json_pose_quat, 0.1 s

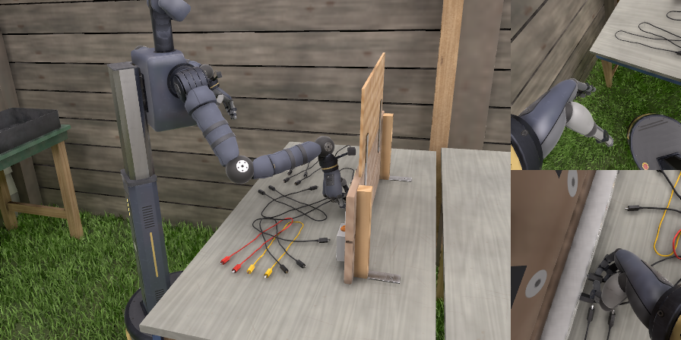R 521 -506 53, 66 5 -75, -62 -54 -57, 1, tips 15 36 106, 18 59 108, 6 45 63, -10 43 56, -22 42 51. L 388 331 193, -27 -33 -90, -95 -9 31, 96, tips 15 12 123, 21 -106 124, 4 -106 125, -13 -107 122, -28 -104 102. Base. Camera -419 -1781 828, 38 84 -38, 90 -43 -5
{"right": {"position": [0.521, -0.506, 0.053], "rotation": [0.190, -0.826, 0.441, -0.296], "gripper": 0.001, "thumb": [0.015, 0.036, 0.106], "index": [0.018, 0.059, 0.108], "middle": [0.006, 0.045, 0.063], "ring": [-0.010, 0.043, 0.056], "little": [-0.022, 0.042, 0.051]}, "left": {"position": [0.388, 0.331, 0.193], "rotation": [0.219, 0.737, -0.640, 0.010], "gripper": 0.096, "thumb": [0.015, 0.012, 0.123], "index": [0.021, -0.106, 0.124], "middle": [0.004, -0.106, 0.125], "ring": [-0.013, -0.107, 0.122], "little": [-0.028, -0.104, 0.102]}, "base": [0.000, 0.000, 0.000]}

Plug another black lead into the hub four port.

{"right": {"position": [0.530, -0.512, 0.055], "rotation": [0.189, -0.826, 0.441, -0.297], "gripper": 0.000, "thumb": [0.020, 0.055, 0.094], "index": [0.023, 0.038, 0.094], "little": [-0.022, 0.041, 0.050]}, "left": {"position": [0.390, 0.330, 0.192], "rotation": [0.219, 0.737, -0.640, 0.009]}}
